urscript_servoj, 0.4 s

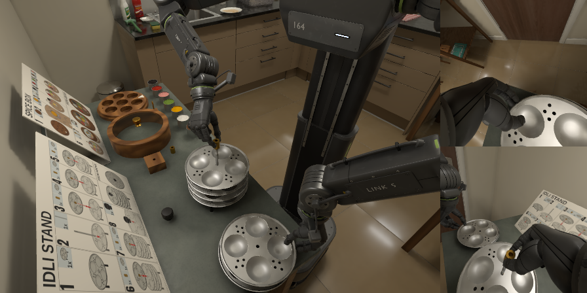R joints 69 56 -104 123 31 -35 81, 417 -83 200, -14 38 -91, 94 34 0, 7, tips 13 25 105, 13 50 106, 5 38 53, -9 36 47, -18 35 43. L joints 77 39 -129 97 71 -50 -157, 428 204 54, 38 -39 -84, 59 -60 54, 26, tips 12 -20 104, 19 -58 105, 5 -59 105, -8 -33 55, -18 -33 50. Torso joints 921. Base. Camera 746 297 632, -50 -55 -67, -72 69 -2
servoj([1.1984, 0.9699, -1.8108, 2.1459, 0.5395, -0.6102, 1.4191]) # right
rq_move(234) # right
set_thumb([0.013, 0.025, 0.105]) # right
set_index([0.013, 0.050, 0.106]) # right
set_middle([0.005, 0.038, 0.053]) # right
set_ring([-0.009, 0.036, 0.047]) # right
set_little([-0.018, 0.035, 0.043]) # right
servoj([1.3385, 0.6845, -2.2428, 1.6866, 1.2410, -0.8641, -2.7452]) # left
rq_move(172) # left
set_thumb([0.012, -0.020, 0.104]) # left
set_index([0.019, -0.058, 0.105]) # left
set_middle([0.005, -0.059, 0.105]) # left
set_ring([-0.008, -0.033, 0.055]) # left
set_little([-0.018, -0.033, 0.050]) # left
set_torso([0.921])
set_base([0.000, 0.000, 0.0000])

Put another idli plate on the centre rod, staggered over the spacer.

servoj([1.1885, 0.9702, -1.8102, 2.1415, 0.5292, -0.6054, 1.4210]) # right
rq_move(255) # right
set_thumb([0.015, 0.038, 0.101]) # right
set_index([0.015, 0.037, 0.101]) # right
set_ring([-0.009, 0.036, 0.046]) # right
servoj([1.3006, 0.6596, -2.2482, 1.6452, 1.2130, -0.8369, -2.7543]) # left
set_little([-0.017, -0.033, 0.049]) # left
